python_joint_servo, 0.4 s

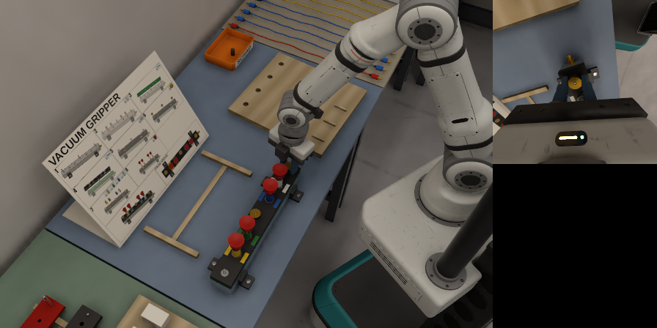R joints -41 24 128 0 29 116, 364 267 79, 0 0 -100, -97 -26 0, 24. Torso joints 489. Base. Camera -238 788 1177, 49 -32 -81, -54 -84 0
arm.servo_j([-0.720, 0.413, 2.231, -0.002, 0.500, 2.032])
arm.gripper.move(0.024)
torso.move(0.489)
base.move(0.000, 0.000, 0.000)

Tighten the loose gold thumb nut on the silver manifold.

arm.servo_j([-0.721, 0.414, 2.232, 0.003, 0.499, 2.858])
arm.gripper.move(0.021)
